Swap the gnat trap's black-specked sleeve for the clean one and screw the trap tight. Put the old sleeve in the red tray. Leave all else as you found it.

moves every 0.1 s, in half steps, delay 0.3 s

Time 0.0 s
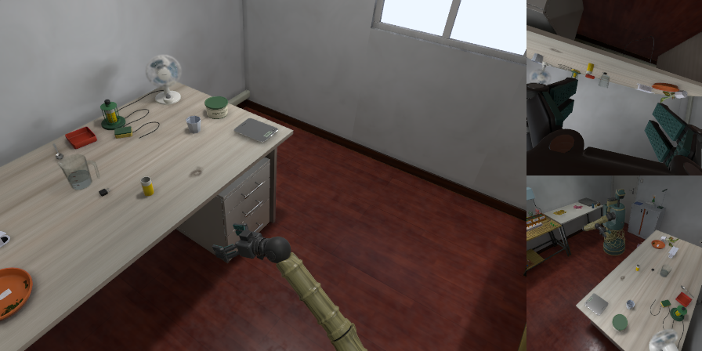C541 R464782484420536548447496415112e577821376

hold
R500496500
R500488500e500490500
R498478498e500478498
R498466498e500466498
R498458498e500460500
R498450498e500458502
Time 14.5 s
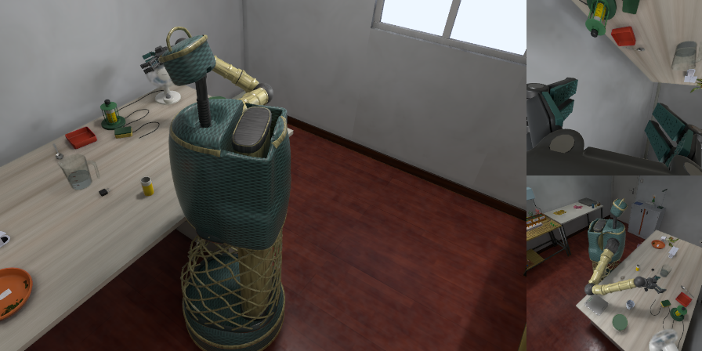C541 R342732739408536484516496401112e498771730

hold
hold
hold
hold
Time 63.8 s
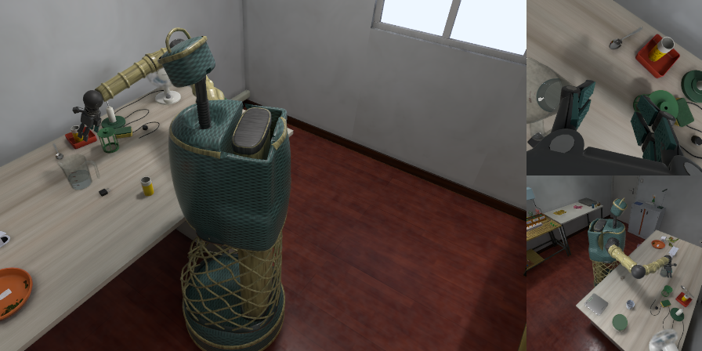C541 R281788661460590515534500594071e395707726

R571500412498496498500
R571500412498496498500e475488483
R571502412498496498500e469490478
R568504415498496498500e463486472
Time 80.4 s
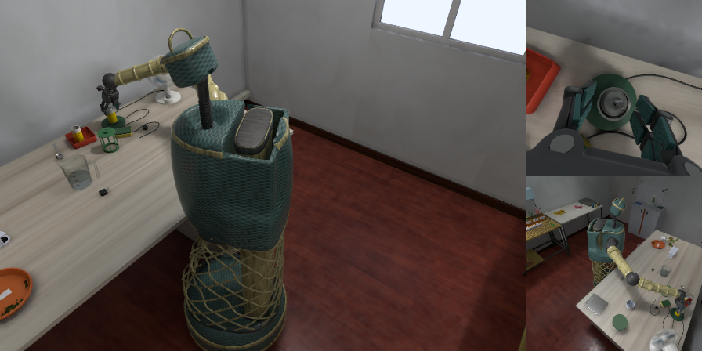C541 R272811760468591526563500578067e405724732

R505428472496498496500
R509448450496496492500
R514468431495496488497
R517486413491494486500
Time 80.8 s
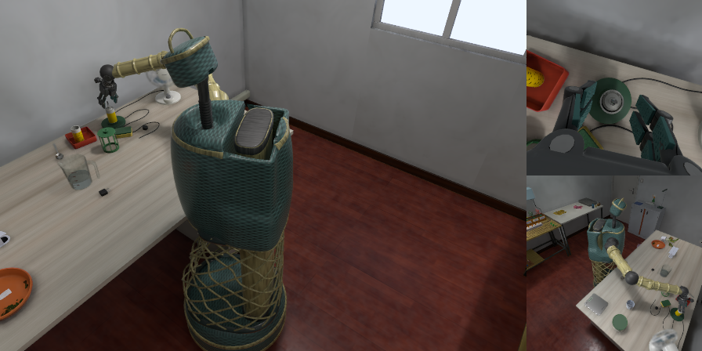C541 R272797759469592525563500578067e407720733

R519496405491492484500
R519500401491492482500
R519500397489492483500
R519500397487490483500
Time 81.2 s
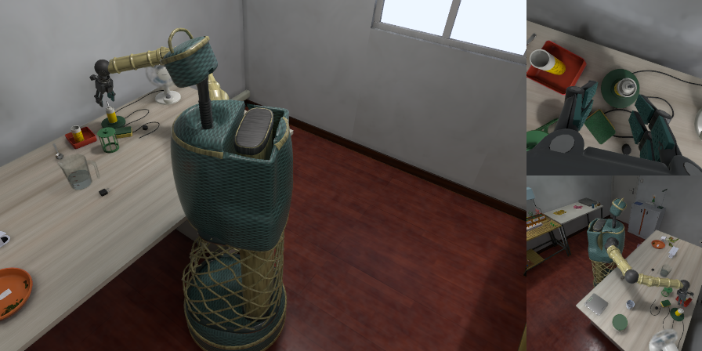C541 R275789745475595520560499580064e408716732

R519502399489490483500
R519506401489492483497
R517512405489492483500
R516520417489492485500
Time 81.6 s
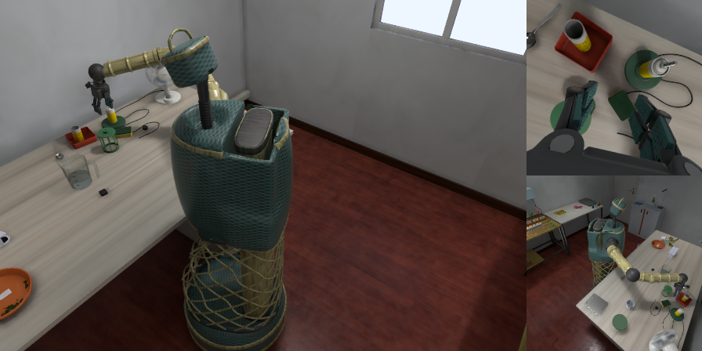C541 R279789724486598511554498584064e405713730

R514528431491494489500
R508530452492496494500e482516495
R505524472496498496500
hold
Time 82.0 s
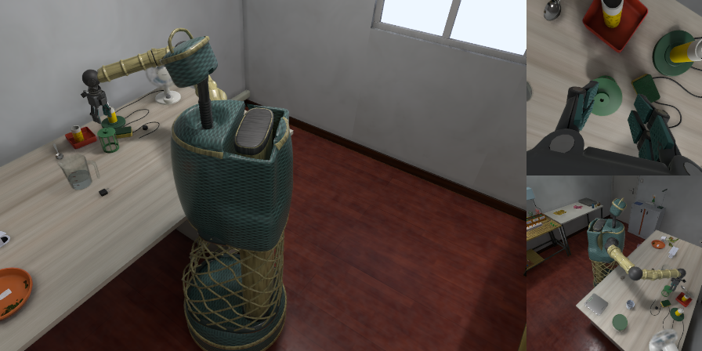C541 R283792704496600504549499587061e400712728

R502502496
hold
R500500498
hold
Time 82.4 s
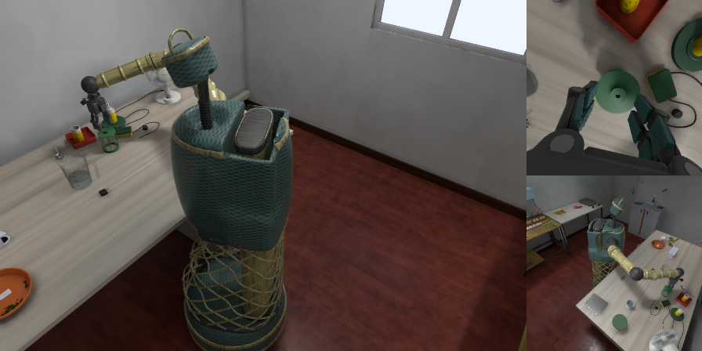C541 R284797697500600501547500588061e398714727

hold
R502514504500500500491
R504532508500500500487
R501540510
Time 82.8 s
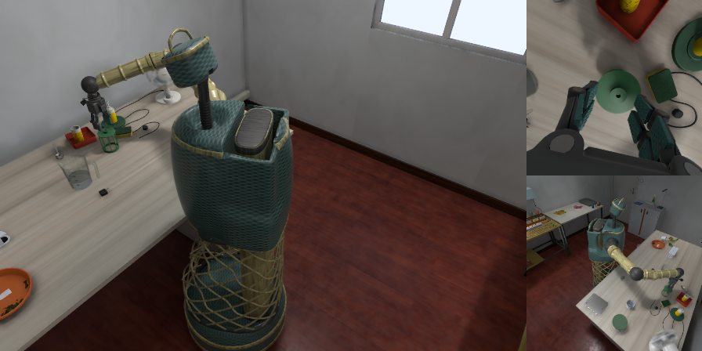C541 R284797697500600500547500588061e398714727

R500536506
R502528500
R502518498500500500500
R500508500
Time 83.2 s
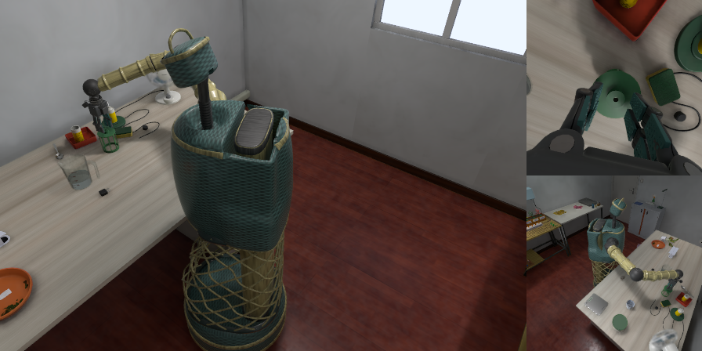C541 R284803698500600500547500588048e398716728

hold
hold
R500500498500500500490
R500500498500500500490
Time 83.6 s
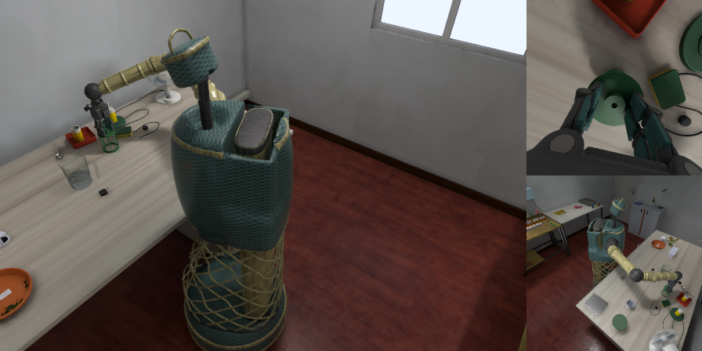C541 R284807699500600500547500588048e397717728

R500500498500500500490
R500502500500500500462
hold
hold
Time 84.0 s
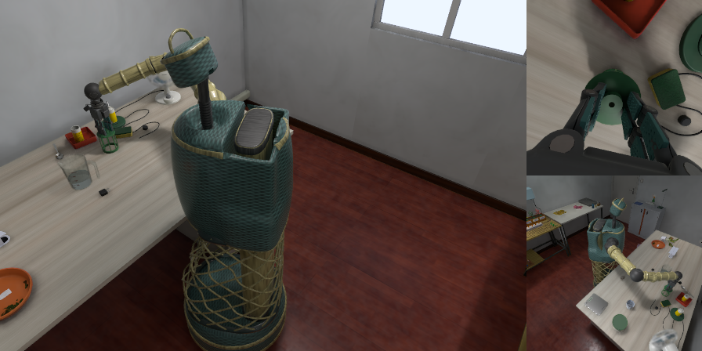C541 R284807699500600500547500588038e397717728

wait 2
R500496498
R500486498
R500462500
R500440500
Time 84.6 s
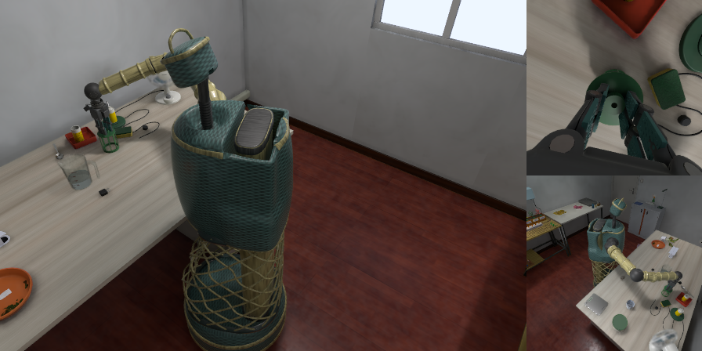C541 R284807699501600500547500588029e397717728

R500420500
R498410506
R495410522
R492418540
